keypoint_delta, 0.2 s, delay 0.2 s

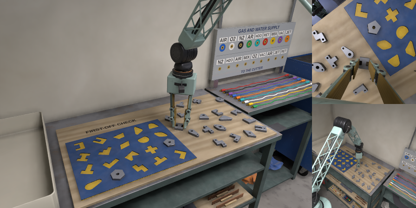R 115 581 958, 0 100 0, -96 0 26, 39. Base. Camera 1485, 0 45 89, 100 0 0

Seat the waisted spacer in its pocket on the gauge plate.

R482463490491501503506500498 B500500500
